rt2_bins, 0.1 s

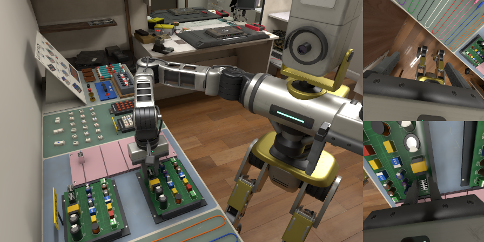R 373 -290 40, 0 0 -100, 91 -42 0, 24. L 361 180 327, 0 0 -100, 0 -100 0, 110. Base. Camera 742 162 639, -62 -54 -57, -66 75 0

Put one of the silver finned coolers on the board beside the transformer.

0 128 128 128 128 128 128 193 128 128 128 128 128 128 0 128 128 128
